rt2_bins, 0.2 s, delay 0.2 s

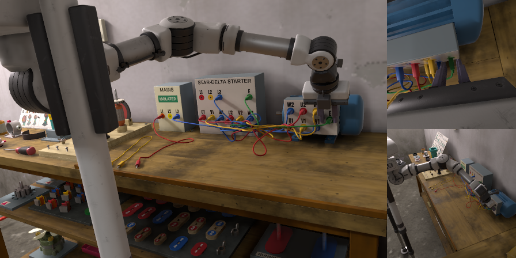R 668 -566 92, 50 -15 -85, -29 -96 -1, 23. Base. Camera -287 -426 343, 93 26 -26, 24 -97 -11

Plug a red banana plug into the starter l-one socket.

0 117 142 143 128 128 169 201 128 128 128
